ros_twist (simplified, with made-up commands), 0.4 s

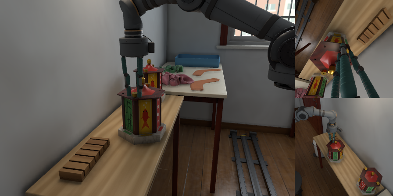R 664 -184 968, 0 -1 -100, 15 99 -1, 35. Base. Camera 396 595 1214, 26 -91 -31, -96 -27 -1

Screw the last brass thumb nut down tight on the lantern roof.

twist: {linear: {x: 0.000, y: 0.001, z: 0.000}, angular: {x: 0.00, y: 0.00, z: 2.00}}
gripper: {position: 0.035}
cmd_vel: {linear: {x: 0.000, y: 0.000}, angular: {z: 0.000}}
